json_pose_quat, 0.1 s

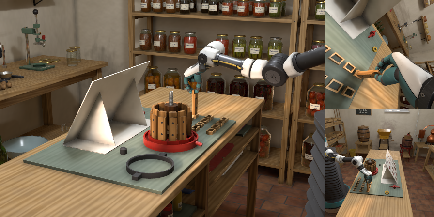R 541 -680 138, -11 -30 -95, 94 -33 0, 7, tips 15 36 125, 24 59 126, 7 58 126, -10 40 66, -21 39 59. Base. Camera 473 1258 639, 10 -95 -29, -99 -11 0
{"arm": {"position": [0.541, -0.680, 0.138], "rotation": [0.092, 0.805, 0.571, -0.130], "gripper": 0.007, "thumb": [0.015, 0.036, 0.125], "index": [0.024, 0.059, 0.126], "middle": [0.007, 0.058, 0.126], "ring": [-0.010, 0.040, 0.066], "little": [-0.021, 0.039, 0.059]}, "base": [0.000, 0.000, 0.000]}

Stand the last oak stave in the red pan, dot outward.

{"arm": {"position": [0.541, -0.679, 0.135], "rotation": [0.092, 0.805, 0.572, -0.130], "gripper": 0.000, "thumb": [0.015, 0.039, 0.125], "index": [0.024, 0.055, 0.126], "middle": [0.007, 0.054, 0.125], "little": [-0.021, 0.040, 0.059]}}
